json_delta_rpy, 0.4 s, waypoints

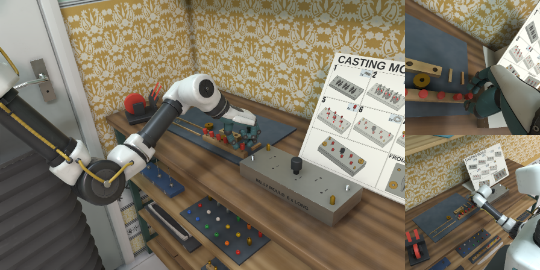R 533 -388 53, 4 -3 -100, 86 -51 5, 22, tips 15 28 124, 24 65 125, 6 65 125, -10 40 66, -22 39 59. Base. Camera -99 -854 522, 63 61 -48, 65 -75 -10

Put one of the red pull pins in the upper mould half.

{"arm": {"position": {"x": -0.5, "y": 0.9, "z": -3.7}, "grip": 0.16, "thumb": {"thumb_x": 0.0, "thumb_y": 5.0, "thumb_z": 0.0}, "index": {"index_x": 0.0, "index_y": -5.0, "index_z": 0.0}, "middle": {"middle_x": 0.0, "middle_y": -4.0, "middle_z": 0.0}, "ring": {"ring_x": 0.0, "ring_y": 0.0, "ring_z": 0.2}, "little": {"little_x": 0.6, "little_y": 0.5, "little_z": -0.7}}, "base": {"forward": 0.1, "left": 0.0, "turn_left": 0.0}}
